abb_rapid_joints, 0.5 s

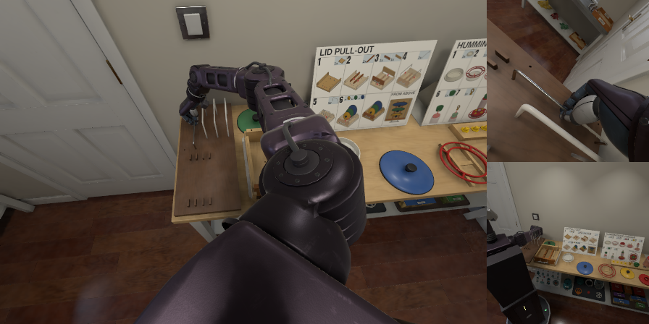R joints 60 53 -75 50 104 -54 -53, 539 -386 45, -15 -11 -98, 76 62 -19, 0, tips 12 35 105, 17 43 105, 3 43 105, -10 42 102, -24 45 92. Torso joints 775. Base. Head -56 59. Camera 89 -60 620, 29 -42 -86, -83 -56 0
MoveAbsJ [59.7,52.6,-75.0,50.2,104.2,-53.6,-53.4], vmax, fine, tool0;
g_MoveTo 0.0;
Set_thumb [12.4,35.5,104.6];
Set_index [17.3,43.5,105.2];
Set_middle [3.1,42.7,104.8];
Set_ring [-10.3,42.0,102.2];
Set_little [-23.8,45.5,92.0];
Set_torso [774.7];
Set_base [0.0,0.0,0.0];
Set_head [-56.0,59.1];

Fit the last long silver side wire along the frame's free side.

MoveAbsJ [63.2,56.3,-75.1,56.7,101.8,-56.6,-48.0], vmax, fine, tool0;
g_MoveTo 0.3;
Set_thumb [13.5,41.7,102.5];
Set_index [17.0,40.7,104.2];
Set_middle [3.2,42.1,104.5];
Set_ring [-10.2,37.9,102.2];
Set_little [-23.3,43.7,91.5];
Set_base [0.1,0.1,0.0];
